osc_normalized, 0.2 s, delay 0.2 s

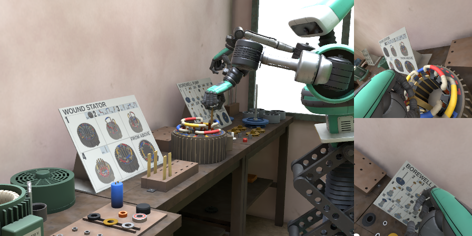R 501 -473 1064, -12 3 -99, 96 -26 -12, 12, tips 18 28 107, 17 67 107, 7 43 74, -10 40 65, -22 39 59. L 491 -68 944, 9 8 -99, -83 -54 -12, 0, tips 18 -37 106, 19 -52 108, 7 -45 64, -10 -42 57, -22 -41 52. Base. Camera 260 1711 1250, 21 -96 -18, -98 -21 1

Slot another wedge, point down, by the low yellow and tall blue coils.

[0.000, 0.000, 0.000, 0.000, 0.000, 0.000, 0.75, 0.000, 0.000, 0.000, 0.000, 0.000, 0.000, 0.000, 0.000, 0.000, 0.000, 0.000, 0.000, 0.000, 0.000, 0.000, -0.003, 0.004, -0.017, 0.000, 0.000, 0.000, 1.00, 0.000, 0.000, 0.000, 0.000, 0.000, 0.000, 0.000, 0.000, 0.000, 0.000, 0.000, 0.000, 0.000, 0.000, 0.000, 0.000, 0.000, 0.000]
